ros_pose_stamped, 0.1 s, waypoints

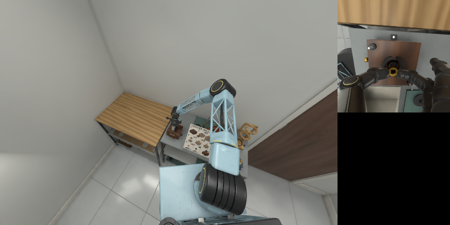R 693 71 109, 3 -2 -100, 88 -47 4, 17, tips 0 -22 158, 30 101 173, 0 18 160, -30 100 174. Base. Camera 17 197 1186, 64 -5 -77, -8 -100 0
pose: {position: {x: 0.6932, y: 0.0707, z: 0.1090}, orientation: {x: 0.859, y: 0.512, z: 0.010, w: 0.017}}
gripper: {position: 0.0169}
thumb: {thumb_x: 0.0000, thumb_y: -0.0224, thumb_z: 0.1580}
index: {index_x: 0.0303, index_y: 0.1008, index_z: 0.1734}
middle: {middle_x: 0.0000, middle_y: 0.0178, middle_z: 0.1599}
ring: {ring_x: -0.0303, ring_y: 0.0995, ring_z: 0.1735}
base: {forward: 0.0000, left: 0.0000, turn_left: 0.000}

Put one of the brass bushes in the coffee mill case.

pose: {position: {x: 0.6943, y: 0.0703, z: 0.0933}, orientation: {x: 0.859, y: 0.512, z: 0.010, w: 0.017}}
gripper: {position: 0.0024}
thumb: {thumb_x: 0.0000, thumb_y: -0.0196, thumb_z: 0.1566}
index: {index_x: 0.0303, index_y: 0.1009, index_z: 0.1734}
middle: {middle_x: 0.0000, middle_y: 0.0132, middle_z: 0.1576}
ring: {ring_x: -0.0303, ring_y: 0.0996, ring_z: 0.1735}
